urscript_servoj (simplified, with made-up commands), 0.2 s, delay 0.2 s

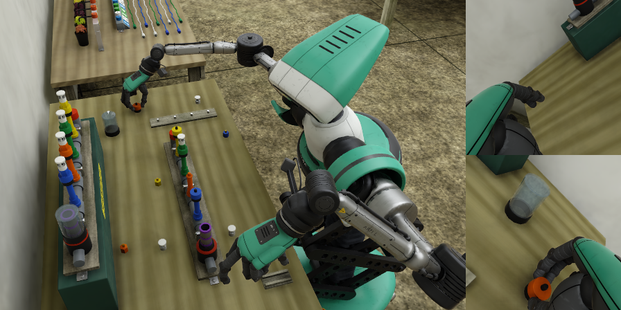R joints 120 80 -105 70 109 -52 -26, 600 -560 25, 4 0 -100, 98 17 4, 23, tips 15 27 124, 24 64 125, 6 65 125, -10 40 61, -21 40 55. L joints 52 98 8 111 99 -92 22, 443 399 273, 0 0 -100, -100 0 0, 96, tips 15 12 123, 24 -105 124, 6 -106 125, -10 -40 66, -21 -39 59. Torso joints 115. Base. Camera 612 865 1001, -19 -72 -67, -96 27 -1
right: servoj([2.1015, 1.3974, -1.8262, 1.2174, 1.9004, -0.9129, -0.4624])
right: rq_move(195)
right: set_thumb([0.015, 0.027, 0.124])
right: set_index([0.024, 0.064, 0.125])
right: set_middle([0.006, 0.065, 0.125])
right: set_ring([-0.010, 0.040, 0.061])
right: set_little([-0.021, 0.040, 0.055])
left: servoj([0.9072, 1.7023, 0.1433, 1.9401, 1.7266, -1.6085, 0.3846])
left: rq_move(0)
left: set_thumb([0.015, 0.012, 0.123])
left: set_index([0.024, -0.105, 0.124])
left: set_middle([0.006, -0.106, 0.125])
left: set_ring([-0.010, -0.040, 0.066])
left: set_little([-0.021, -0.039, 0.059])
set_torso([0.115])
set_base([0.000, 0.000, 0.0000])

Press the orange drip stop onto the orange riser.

right: servoj([2.1438, 1.3771, -1.7719, 1.2729, 1.8686, -1.0071, -0.4384])
right: rq_move(233)
right: set_thumb([0.017, 0.041, 0.121])
right: set_index([0.023, 0.057, 0.123])
right: set_middle([0.005, 0.057, 0.122])
right: set_ring([-0.010, 0.041, 0.057])
right: set_little([-0.021, 0.040, 0.053])
left: servoj([0.9060, 1.7026, 0.1432, 1.9395, 1.7266, -1.6076, 0.3840])
left: set_index([0.023, -0.106, 0.124])
set_base([0.000, 0.000, -0.0003])
